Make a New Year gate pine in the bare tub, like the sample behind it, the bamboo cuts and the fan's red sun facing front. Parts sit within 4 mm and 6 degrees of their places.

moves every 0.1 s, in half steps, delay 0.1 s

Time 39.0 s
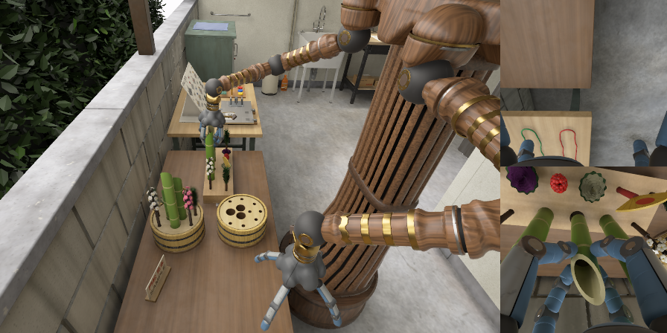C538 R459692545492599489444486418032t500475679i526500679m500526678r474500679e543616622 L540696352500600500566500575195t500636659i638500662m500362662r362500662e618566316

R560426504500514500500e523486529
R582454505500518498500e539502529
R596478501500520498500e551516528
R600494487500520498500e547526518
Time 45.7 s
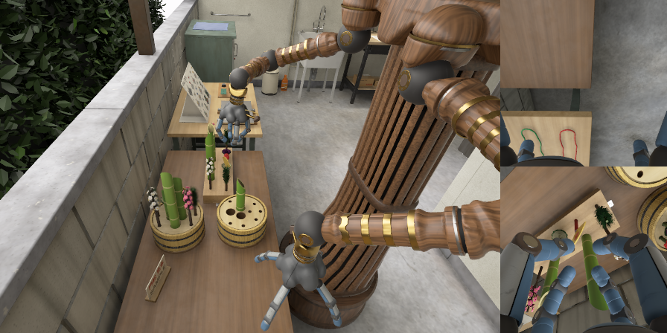C538 R487671518490599497403490477042t500469679i531500679m500531678r469500678e533610616 L540696352500600500566500575195t500636659i638500662m500362662r362500662e618566316

R481518599502488498500e548484554
R481532593502488498500e546492546
R481546589502490498500e545498538
R483560577500490500500e541508527
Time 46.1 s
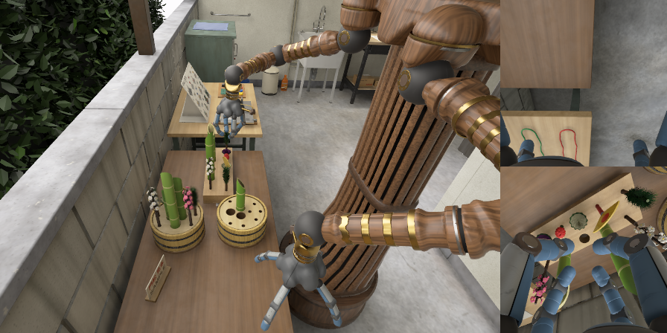C538 R481677541492600497406491467043t500469679i531500679m500532679r469500678e545607629 L540696352500600500566500575195t500636659i638500662m500362662r362500662e618566316

R488572566500490500500e535514517
R490584552502490500500
R493592538502492500500
R497598522500492500500
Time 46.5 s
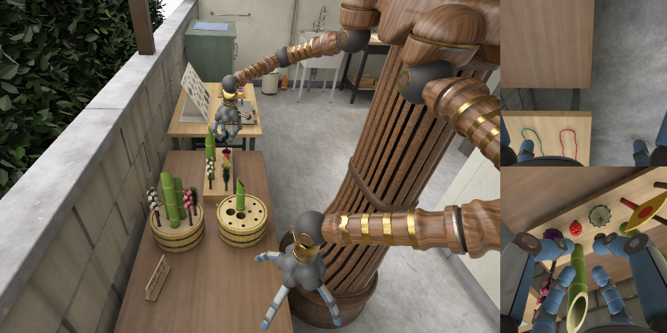C538 R478694555493600497409493459043t500469679i531500679m500531679r469500678e553610633 L540695352500600500566500575195t500636659i638500662m500362662r362500662e618566316

R500598512500492500500e505534482
R502588506e499530480
R502576502
R502560500
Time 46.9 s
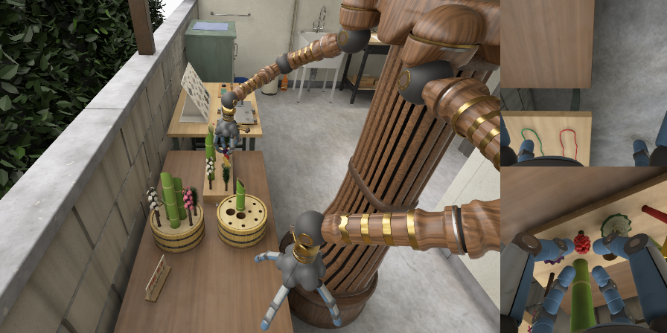C538 R478715557494600496411493455043t500469679i531500679m500531679r469500678e555618630 L540696352500600500566500575195t500636659i638500662m500362662r362500662e618566316

R502544500
R502522500
hold
hold
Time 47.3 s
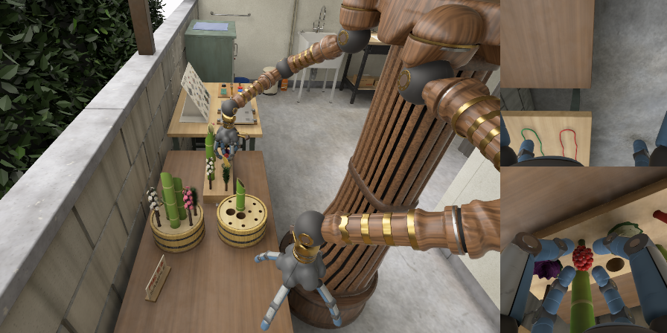C538 R478723557494600497411493456043t500469679i531500679m500531679r469500678e556623627 L540695352500600500566500575195t500636659i638500662m500362662r362500662e618566316

Rt500503500i498500501m500496500r502500501
R502500502t500506500i496500501m500494500r504500501
Ri495500500
Rt500506500i494500500m500494500r506500500
Rt500506499i493500499m500494499r507500499
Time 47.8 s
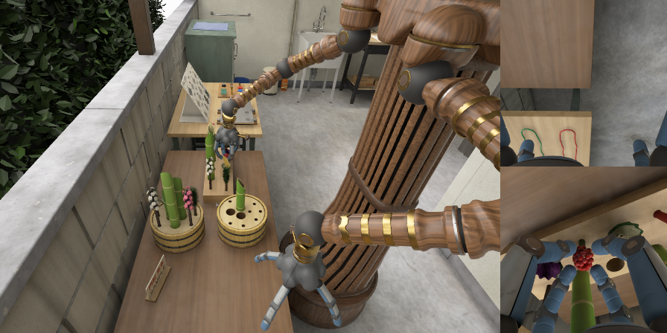C538 R478723557494600497411493456034t500473679i528500680m500527679r472500680e556623627 L540695352500600500566500575195t500636659i638500662m500362662r362500662e618566316

Rt500506500m500494500
Rt500505500i494500500m500494500r506500500
Rt500501499i499500499m500498499r501500499
Rt500504497i494500497m500493496r505500497
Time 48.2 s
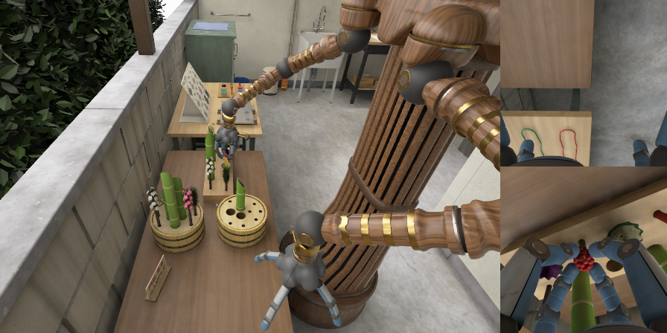C538 R478723557494600497411493456026t500478680i523500680m500523680r477500679e556623627 L540695352500600500566500575195t500636659i638500662m500362662r362500662e618566316

Rt500506496i491500495m500490494r508500495
R502496500t500506497i492500496m500491495
R502480500r507500497
R502460502m500492496
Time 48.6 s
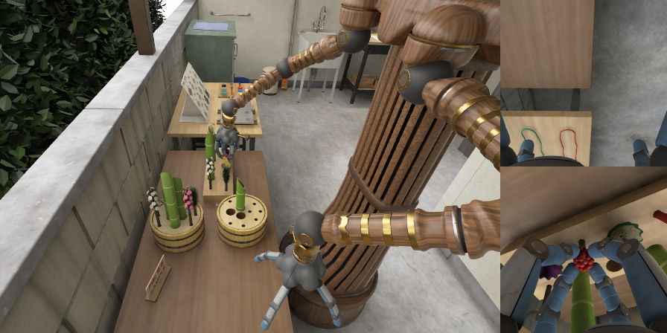C538 R478723557494600497411493456024t500478679i522500679m500522679r478500678e556623627 L540696352500600500566500575195t500636659i638500662m500362662r362500662e618566316

R502434502e489468516
R502414500e485458520
R508410488
R515416470
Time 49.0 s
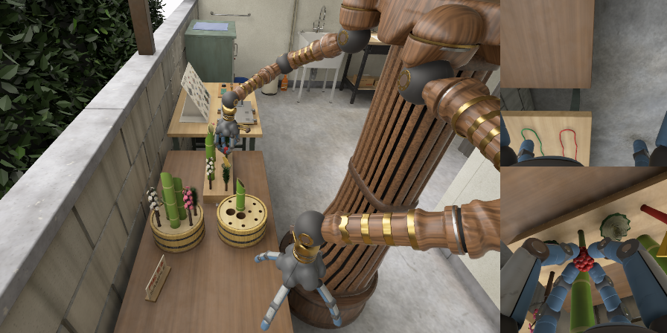C538 R478710557493600497411493456024t500478679i522500679m500522679r478500679e555617631 L540695352500600500566500575195t500636659i638500662m500362662r362500662e618566316

R524430447
R533446427
R539462413e459500469
R539474409
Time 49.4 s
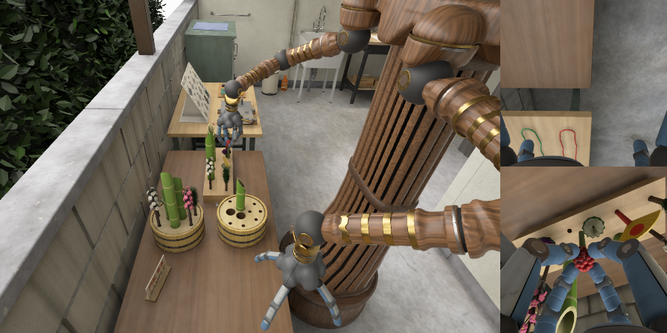C538 R483694546493600497411493456024t500478679i522500679m500522679r478500679e551613630 L540695352500600500566500575195t500636659i638500662m500362662r362500662e618566316

R541484407
R543492407
R543496409e456520444
R543498409
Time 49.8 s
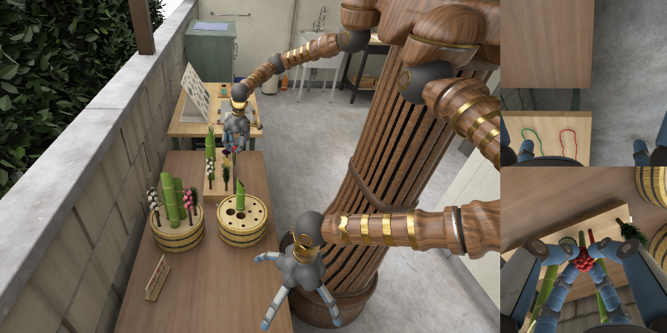C538 R490690528493600497411493456024t500478679i522500679m500522679r478500679e543617621 L540696352500600500566500575195t500636659i638500662m500362662r362500662e618566316

R543498407
R541500407
R541500409e461520425
R543500409
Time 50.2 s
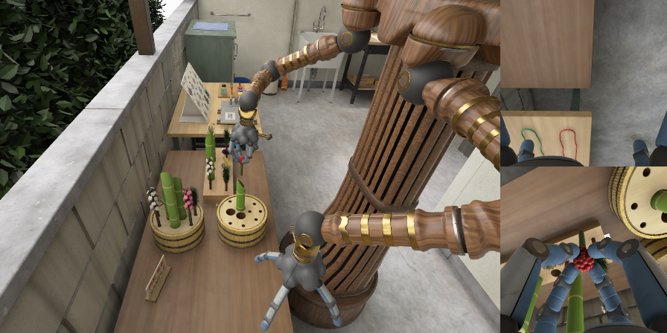C538 R500690504494600497411493456024t500478679i522500679m500522679r478500679e534622607 L540696352500600500566500575195t500636659i638500662m500362662r362500662e618566316

R543500409
R541500407
R541500407e471516411
R543500409e473512409
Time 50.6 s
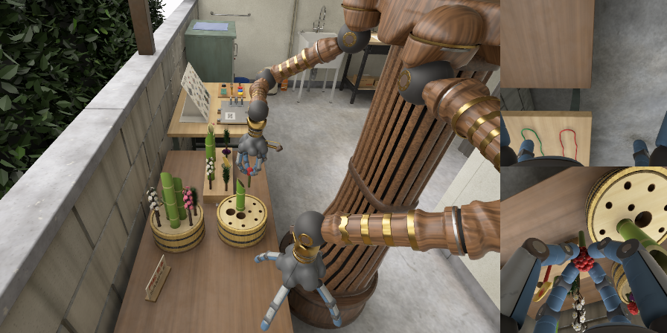C538 R508690486494600497411493456024t500478679i522500679m500522679r478500679e527627589 L540696352500600500566500575195t500636659i638500662m500362662r362500662e618566316

R543502409e479514409
R541504413498498500500
R532508431
R524510453
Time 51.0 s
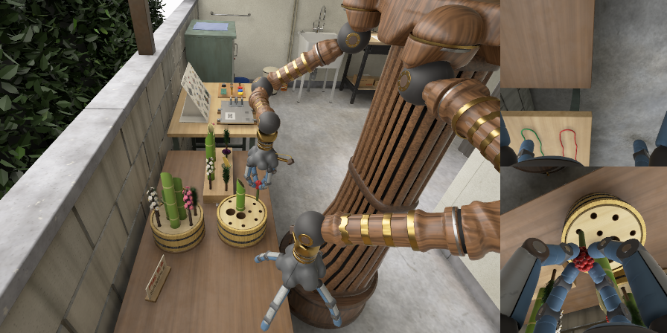C538 R518691463494600497411493455024t500478679i522500679m500522679r478500679e522630568 L540696352500600500566500575195t500636659i638500662m500362662r362500662e618566316

R513506478
hold
hold
R502498502
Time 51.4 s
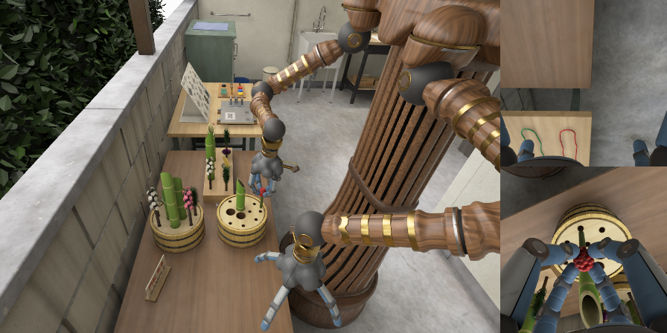C538 R521692456494600497411493455024t500478679i522500679m500522679r478500679e522632562 L540696352500600500566500575195t500636659i638500662m500362662r362500662e618565316

R502500500r506499497
R502510502
R502520504
R500524504
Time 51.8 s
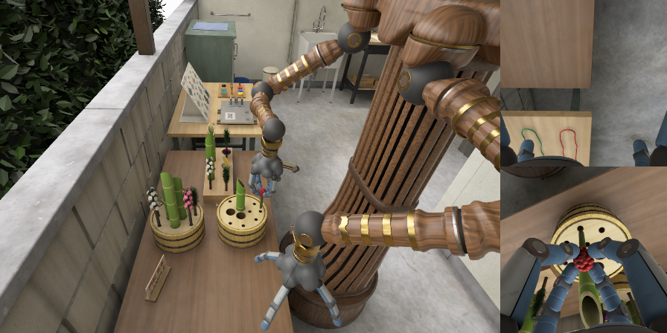C538 R521693456494600497411493455024t500478679i522500679m500522679r478500679e522632562 L540696352500600500566500575195t500636659i638500662m500362662r362500662e618566316

R500526504e502502496
R502530502
R502532502
R502536504
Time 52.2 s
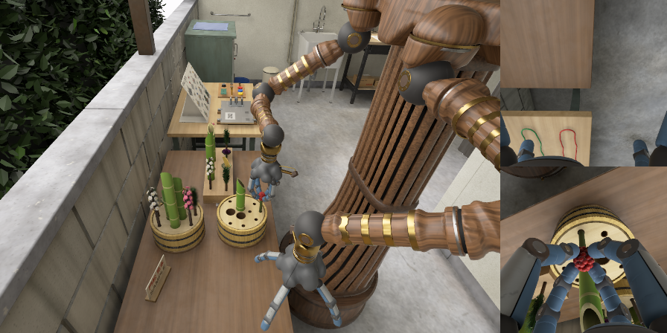C538 R521700456494600497411493455024t500478679i522500679m500522679r478499679e523634562 L540695352500600500566500575195t500636659i638500662m500362662r362500662e618565316

R502536504
R504530502
R504522502
R502512502
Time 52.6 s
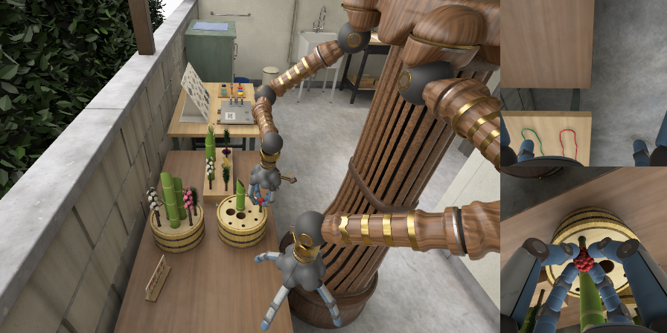C538 R521708456494600497411493455024t500478679i522500679m500522679r478499679e526637563 L540696352500600500566500575195t500636659i638500662m500362662r362500662e618566316

R502502502500500502500
hold
hold
R500498502t500504498i494500497m500494497r504500498
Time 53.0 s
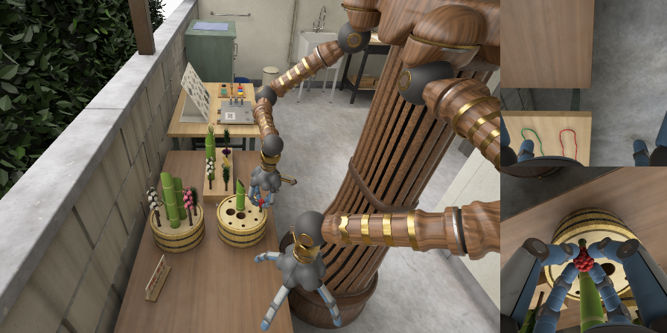C538 R521709456493600497411493455024t500478679i522500679m500522679r478499678e527637563 L540696352500600500566500575195t500636659i638500662m500362662r362500662e618566316

Rt500501499i498500499m500498499r502500499
R502496502t500499500i501500500m500501500r499500500
R502494502t500499500i501500500m500501500r499500500
R502482502t500498500i502500500m500502500r498500500e490490498
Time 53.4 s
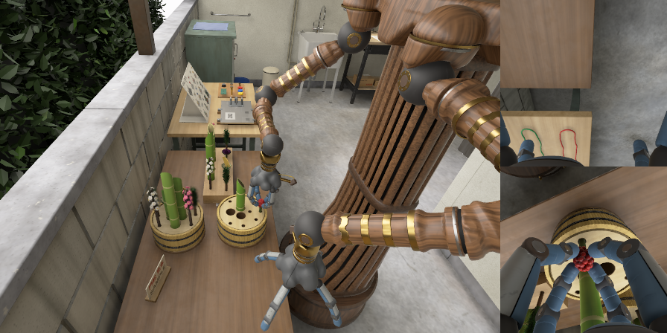C538 R521709456493600497411493455026t500477679i523500679m500523679r477499679e527637563 L540696352500600500566500575195t500636659i638500662m500362662r362500662e618566316

R502462502t500498500i502500500m500502500r497500500e486484500
R502436504t500494500i506500500m500506500r494500500e482478499
R500416510t500490500i511500500m500511500r489500500e480474503
R491414530498500500500t500485500i515500500m500515500r485500500e481472523
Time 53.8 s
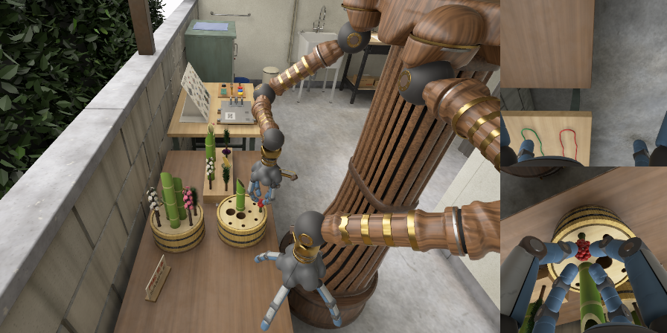C538 R521701456493600497411492455032t500474679i525500679m500526679r474499679e524634563 L540696352500600500566500575195t500636659i638500662m500362662r362500662e618565316

R484426551t500488500i513500500m500513500e486472546
R475448577e500478568
R469470595498500498500e513482588
R466488603e525484599
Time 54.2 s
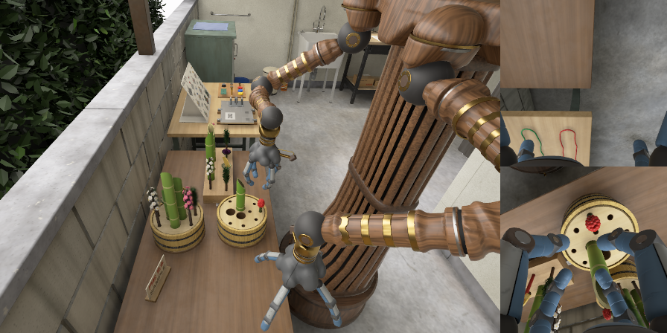C538 R519686464493600495411491455059t500460679i539500679m500539679r461499679e522629573 L540696352500600501566500575195t500636659i638500662m500362662r362500662e618565316

R466496605e531484597
R466500603498500498500e535482593
R466500603
R464498603
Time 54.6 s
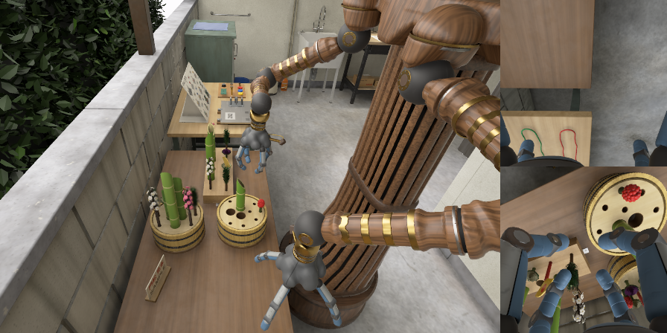C538 R510684489494600493411492455063t500459679i541500679m500541679r459499679e529625596 L540696352500600500566500575195t500636659i638500662m500362662r362500662e618566316

R466500603498500500500
R464500603e549474580
R464498605498502500500e547470574
R466498603e548472566
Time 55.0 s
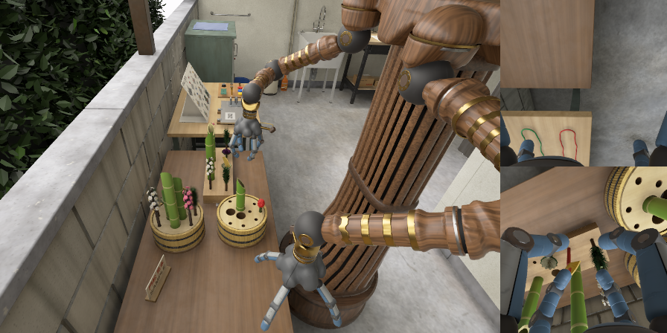C538 R502684511494599491411491455063t500459679i541500679m500541679r459499679e541621616 L540695352500600501566500575195t500636659i638500662m500362662r362500662e618566316

R464500601498500498500e546474558
R457500597
R449500586498500500500
R448502558
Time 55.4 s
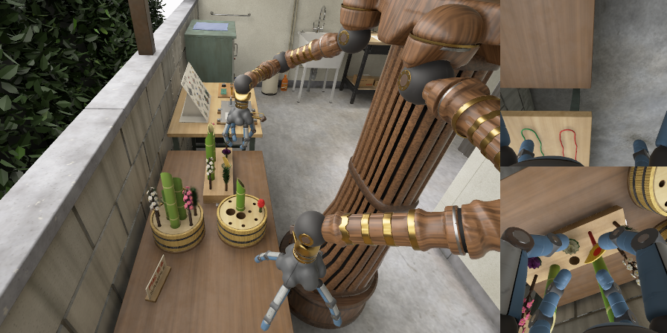C538 R493684533495599490411491455063t500459679i541500679m500541679r459499679e552615629 L540695352500600500566500575195t500636659i638500662m500362662r362500662e618566316

R449510528
R460538509500500500500
R470568501e491522480
R482590499e499532478
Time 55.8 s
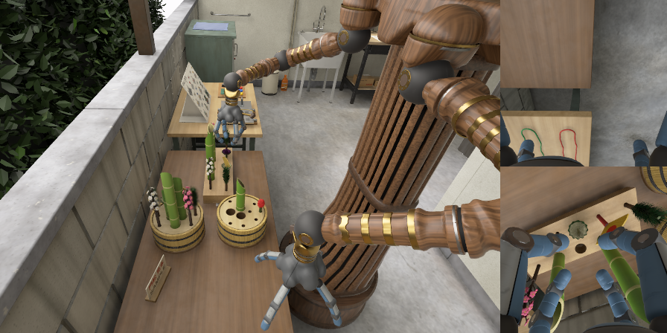C538 R483686541496599488411491455063t500459679i541500679m500541679r459499679e552615630 L540695352500600500566500575195t500636659i638500662m500362662r362500662e618566316

R492600500498500502500e507542476
R498606500e513546474
R500606502498500502500e511546472
R502596500e509540472
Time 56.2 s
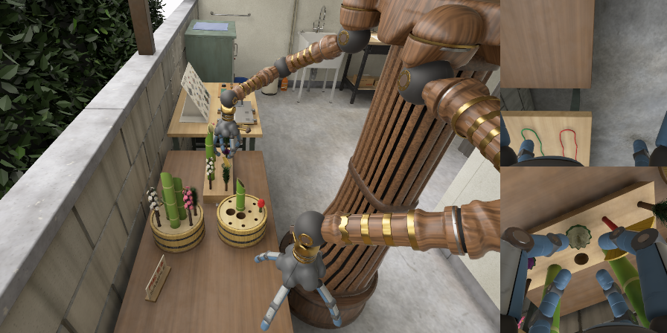C538 R479709541496599487411491455063t500459679i541500679m500541679r459499679e553623625 L540695352500600500566500575195t500636659i638500662m500362662r362500662e618566316

R504584500e507536474
R504566500e503528478
R504548500e501520482
R502524502
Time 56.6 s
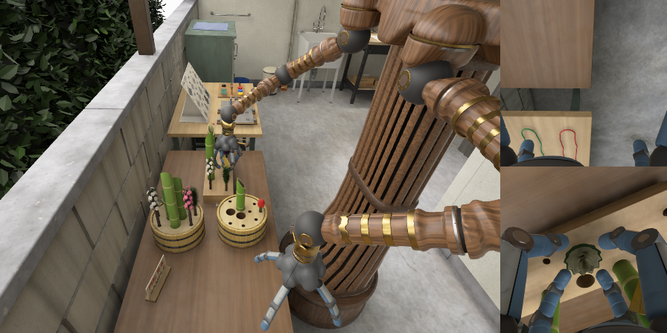C538 R479728541496599487411491455063t500459679i541500679m500541679r459499679e555630620 L540696352500600500566500575195t500636659i638500662m500362662r362500662e618566316

hold
R502500502
hold
hold
hold
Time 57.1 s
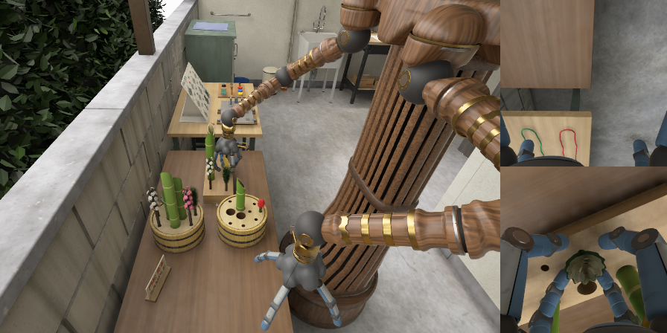C538 R479732541495599487411490455063t500459679i541500679m500541679r459499679e555631619 L540696352500600500566500575195t500636659i638500662m500362662r362500662e618566316

Rt500506500i495500500m500494500r505501500
hold
Ri495500500
Rt500506500i494500500m500494500r505500500
Rt500505500i495500500m500494500r505500500
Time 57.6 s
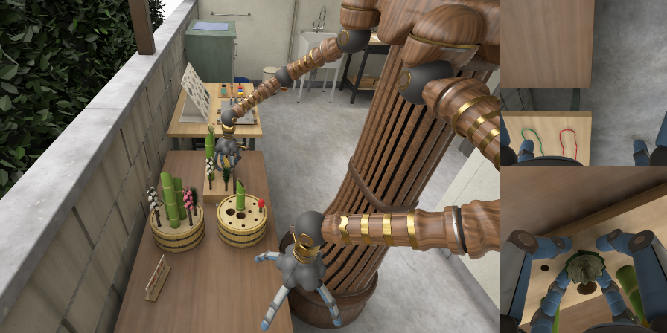C538 R479732541495599487411490455052t500465679i537500679m500536679r464500679e555631619 L540696352500600500566500575195t500636659i638500662m500362662r362500662e618566316

Rt500505500i494500500m500494500r505500500
Rt500506500i494500500m500494500r505500500
Rt500505500i494500500m500494500r505500500
Rt500506500i494500500m500494500r505500500
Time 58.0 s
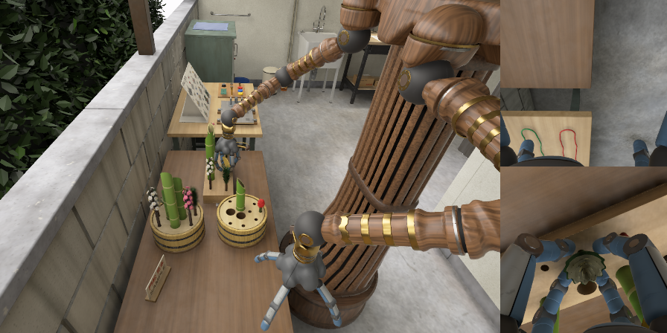C538 R479732541495599487411490455038t500472679i530500679m500529679r469500679e555631619 L540696352500600500566500575195t500636659i638500662m500362662r362500662e618566316

Rt500506500i494500500m500494500r505500500
Rt500506500i494500500m500494500r505500500
Rt500506500i494500500m500493500r505500500
Rt500500499i494500499m500498499r505500500
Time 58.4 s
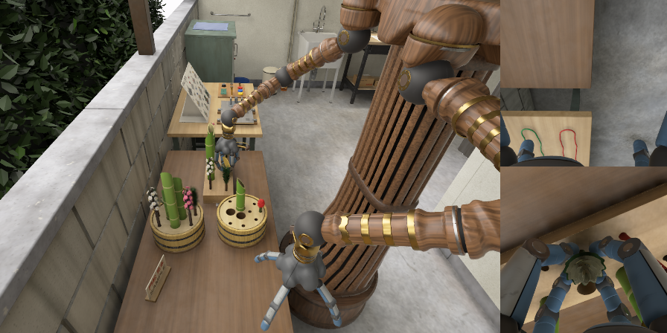C538 R479732541495599487411490455027t500478679i524500680m500524680r474500679e555631619 L540696352500600500566500575195t500636659i638500662m500362662r362500662e618566316

Ri493500500r506500500
Ri494500500r506500500
Ri494500499r506500499
Ri498500499r506500500
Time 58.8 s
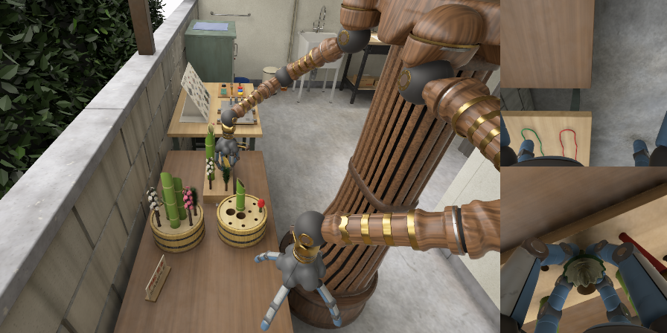C538 R479732541495599487411490455024t500478678i518500680m500522679r481500679e555631619 L540696352500600500566500575195t500636659i638500662m500362662r362500662e618566316

Rr506500500
Rt500503498i492500496m500494497r506500496
Rt500508496i485500492m500487494r512500492
Rt500511494i479500488m500482490r517500488
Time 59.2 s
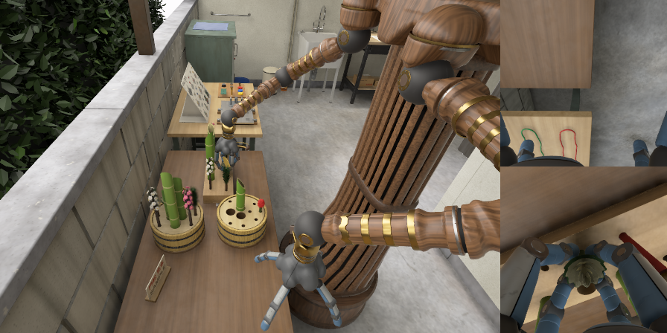C538 R479732541495599487411490455021t500479678i516500679m500520678r485500679e555631619 L540696352500600500566500575195t500636659i638500662m500362662r362500662e618566316

Rm500486492r515500490
Rt500504498i486501492m500493496r512500493
Rt500503499
Rt500501500i489501495m500497499r510500495
hold
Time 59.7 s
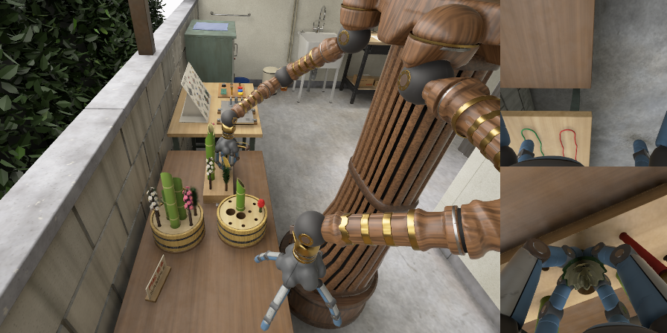C538 R479732541495599487411490455010t500484675i512499677m500514675r486500677e555631619 L540695352500600500566500575195t500636659i638500662m500362662r362500662e618566316

R502488500
R502470500i489500494r510499495
R502444500498502500500t500502499
R502418502t500503499i488500493m500495497r511499494
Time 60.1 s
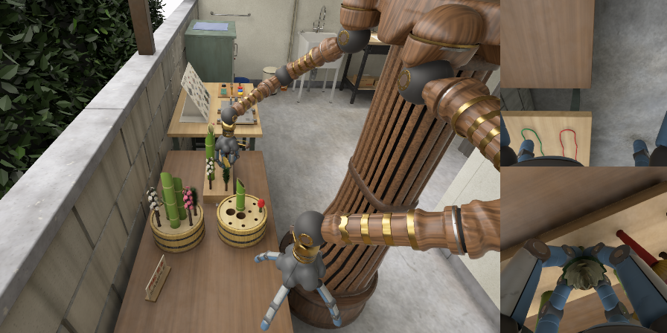C538 R479729541495599487411490455012t500483676i512499678m500514676r486500677e555631620 L540696352500600500566500575195t500636659i638500662m500362662r362500662e618566316

R502400500500506500500t500504498i487501492m500493496r513500493e487464524
R504394494500514498500t500505497i485500491m501492495r514500492e485464520
R511400480500518498500t500506496i484500490m501491495r515500491e486474510
R521416463500520498500t500505497e484488497
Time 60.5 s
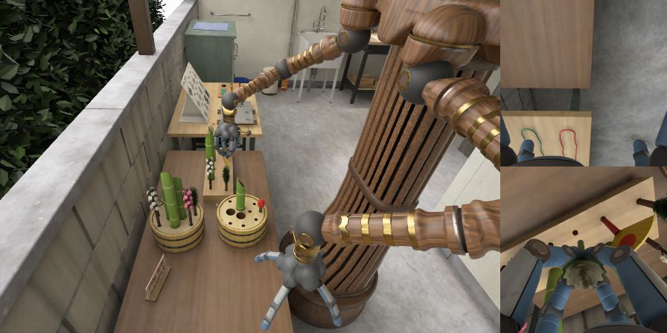C538 R479706540494599487408490462010t500484676i512500677m499514675r486500677e554624625 L540695352500600500566500575195t500636659i638500662m500362662r362500662e618566316

R532440439500522500500r515499491e481506481
R541464419500524500500m501492496e477524463
R547484408500526500500e476536449
R549494404498528500500e476540441
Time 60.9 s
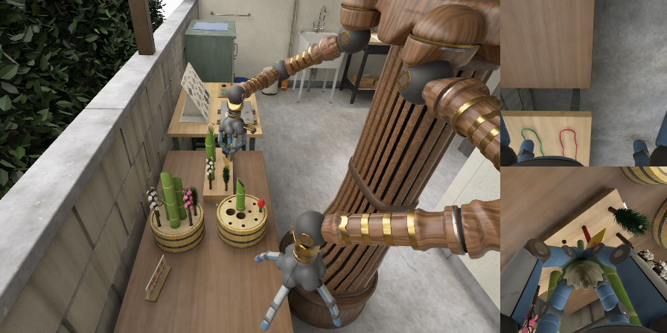C538 R486694525492599489403490479010t500484675i512499677m499514675r486500677e550625621 L540696352500600500566500575195t500636659i638500662m500362662r362500662e618566316

R549498404498528500500
R549500406500528500500
R549500406500528500500
R551500406498526500500e481542419
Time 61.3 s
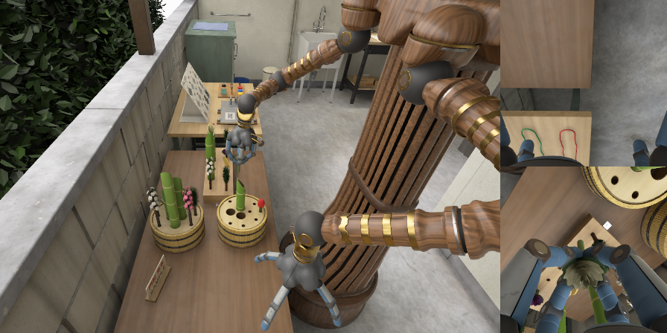C538 R497694503490599491401490501010t500484675i512499677m499513675r486500677e546634607 L540696352500600500566500575195t500636659i638500662m500362662r362500662e618566316

R551504406498526500500e481538417
R549506406500524500500e485538411
R547512408500522500500e491536408
R547520410500520502500e497534412
